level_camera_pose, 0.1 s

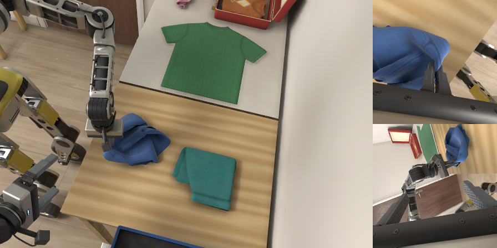R -275 730 257, 36 42 83, -16 91 -39, 110. L -193 952 464, 0 100 0, -100 0 0, 4. Base. Camera 1836, 7 86 50, 100 -8 0
R431682314536542583484591461110 L452738366500600500400500500004 B500500500

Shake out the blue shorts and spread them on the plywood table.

R431683314 L452731367500600500400500503000
